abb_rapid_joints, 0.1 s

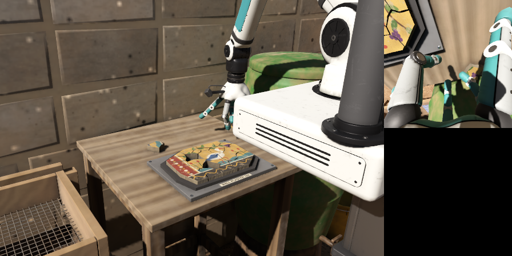R joints 16 43 107 0 30 54, 544 -136 64, 0 0 -100, 34 -94 -1, 53, tips 0 -35 147, 110 -36 131, 20 28 147, -20 28 147, -113 -37 129. Torso joints 790. Base. Camera -282 618 488, 76 -53 -37, -57 -82 1
MoveAbsJ [15.9,43.0,107.4,0.4,29.8,53.6], vmax, fine, tool0;
g_MoveTo 53.0;
Set_thumb [0.0,-34.6,147.1];
Set_index [110.5,-35.9,131.4];
Set_middle [20.0,28.0,146.9];
Set_ring [-20.4,27.7,146.8];
Set_little [-112.6,-36.5,129.1];
Set_torso [790.4];
Set_base [0.0,0.0,0.0];

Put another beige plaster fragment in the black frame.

MoveAbsJ [18.3,47.7,97.9,0.3,34.2,49.8], vmax, fine, tool0;
g_MoveTo 53.6;
Set_thumb [0.0,-34.7,147.1];
Set_index [113.8,-36.9,128.0];
Set_middle [20.6,28.5,146.8];
Set_ring [-20.2,28.4,146.8];
Set_little [-113.1,-36.7,128.4];
